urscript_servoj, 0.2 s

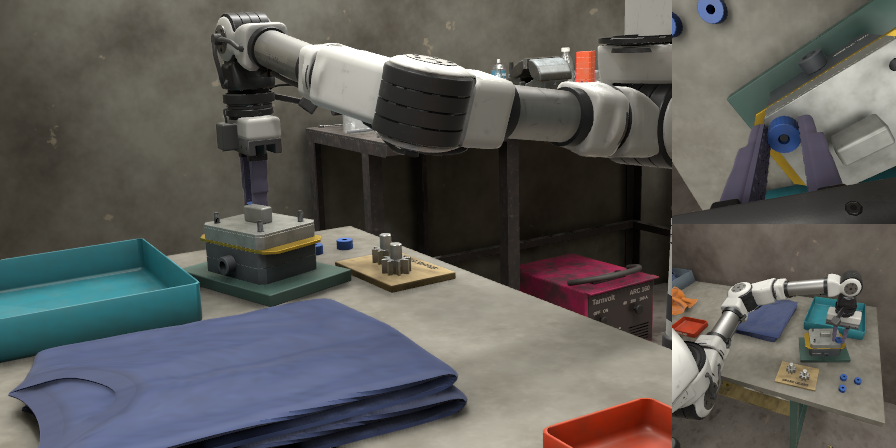R joints -34 98 78 96 81 100 96, 743 -134 100, 1 -1 -100, -34 94 -1, 24. Torso joints 582. Base. Camera 697 1056 328, -5 -97 -22, -100 6 -6
servoj([-0.5888, 1.7092, 1.3624, 1.6733, 1.4127, 1.7517, 1.6763])
rq_move(199)
set_torso([0.582])
set_base([0.000, 0.000, 0.0000])

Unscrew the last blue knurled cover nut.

servoj([-0.5880, 1.7094, 1.3621, 1.6731, 1.4130, 1.7500, 1.6745])
rq_move(254)
set_base([0.000, 0.000, -0.0001])
